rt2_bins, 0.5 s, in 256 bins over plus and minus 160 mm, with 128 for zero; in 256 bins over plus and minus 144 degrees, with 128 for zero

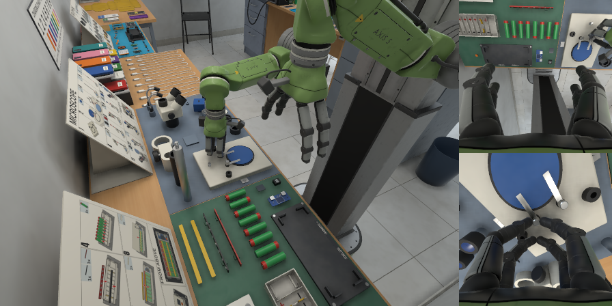R 440 -140 43, 2 0 -100, 55 84 1, 10, tips 19 -11 146, 18 15 147, -18 8 146, -18 -6 147. L 369 120 298, 0 0 -100, 0 -100 0, 126, tips 18 74 147, 18 -74 147, -18 -74 147, -18 74 147. Base. Camera 649 419 614, -30 -65 -70, -91 42 0

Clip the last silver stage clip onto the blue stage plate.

0 128 128 128 128 128 128 212 128 122 128 128 133 129 128 136 129 128 118 128 128 128 128 128 128 128 0 128 128 128 128 128 128 128 128 128 128 128 128 128 128 128
